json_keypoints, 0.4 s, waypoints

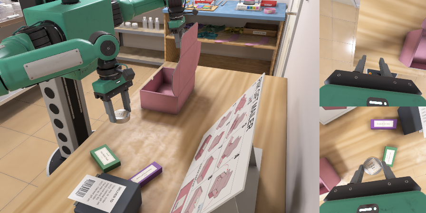R 477 -350 136, 14 -3 -99, -20 -98 0, 54. L 435 287 143, 14 1 -99, 3 -100 0, 40. Base. Camera 858 -883 567, -36 76 -54, 91 41 -3
{"right": {"points": [460.6, -346.1, 254.6, 484.8, -313.4, 135.7, 469.5, -386.3, 135.9]}, "left": {"points": [418.3, 286.1, 262.1, 436.3, 256.8, 143.3, 434.3, 317.2, 143.4]}, "base": [0.0, 0.0, 0.000]}

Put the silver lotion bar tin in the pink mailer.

{"right": {"points": [453.6, -200.6, 253.4, 473.6, -166.2, 134.6, 465.9, -237.8, 134.4]}, "left": {"points": [418.3, 286.7, 261.9, 436.3, 257.2, 143.1, 434.4, 317.6, 143.2]}, "base": [-0.1, 0.0, 0.000]}
